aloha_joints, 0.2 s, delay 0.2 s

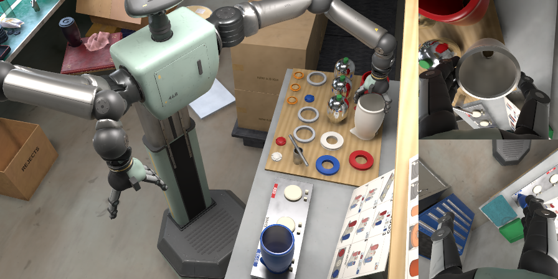R joints -2 135 22 124 -73 46 51, 384 -349 1368, -1 0 -100, 0 100 0, 126, tips 0 -75 145, 23 74 147, 0 74 147, -23 74 147. L joints 91 77 -122 66 -61 12 -90, 409 679 986, 0 0 -100, 99 13 0, 105, tips 0 62 146, 23 -57 148, 0 -61 147, -23 -58 147. Torso joints 923. Base. Camera 1048 -482 2300, -56 32 -76, 62 78 -12
[1.590, 1.349, -2.134, 1.155, -1.062, 0.218, -1.577, 0.84, 0.000, 0.062, 0.146, 0.023, -0.057, 0.148, 0.000, -0.061, 0.147, -0.023, -0.058, 0.147, -0.034, 2.361, 0.380, 2.165, -1.280, 0.803, 0.888, 1.00, 0.000, -0.075, 0.145, 0.023, 0.074, 0.147, 0.000, 0.074, 0.147, -0.023, 0.074, 0.147, 0.923, 0.000, 0.000, 0.000]

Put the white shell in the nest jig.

[1.684, 1.407, -2.065, 1.347, -1.198, 0.104, -1.483, 0.72, 0.000, 0.031, 0.146, 0.023, -0.042, 0.149, 0.000, -0.038, 0.148, -0.023, -0.040, 0.149, -0.035, 2.361, 0.378, 2.163, -1.280, 0.802, 0.886, 1.00, 0.000, -0.075, 0.145, 0.023, 0.074, 0.147, 0.000, 0.074, 0.147, -0.023, 0.074, 0.147, 0.923, 0.000, 0.000, 0.000]
